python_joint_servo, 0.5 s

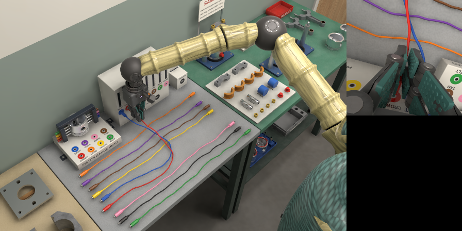R joints 114 20 64 82 -64 -78 62, 839 -6 93, 0 0 -100, 13 99 0, 5. Torso joints 470. Camera 131 654 1174, 41 -52 -75, -78 -63 0
arm.servo_j([1.997, 0.347, 1.120, 1.426, -1.125, -1.357, 1.074])
arm.gripper.move(0.005)
torso.move(0.470)

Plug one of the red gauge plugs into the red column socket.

arm.servo_j([1.989, 0.334, 1.116, 1.384, -1.120, -1.362, 1.046])
arm.gripper.move(0.000)
